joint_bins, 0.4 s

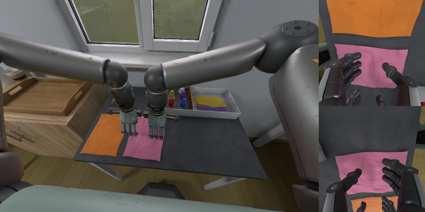R joints 111 5 -106 109 -70 16 16, 410 40 78, -2 -1 -100, -100 4 2, 49, tips 0 -34 145, 23 33 147, 0 32 146, -23 32 147. L joints 119 36 -119 127 -67 12 -5, 417 165 78, -2 0 -100, 100 -4 -2, 49, tips 0 34 145, 23 -33 147, 0 -33 147, -23 -33 147. Torso joints 604. Base. Head 5 48. Camera 133 8 569, 66 6 -75, 9 -100 0

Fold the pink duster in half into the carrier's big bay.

118 125 123 133 132 115 135 100 128 128 128 128 128 128 128 128 128 128 128 128 116 128 124 134 132 112 133 101 128 128 128 128 128 128 128 128 128 128 128 128 128 128 128 128 128 128
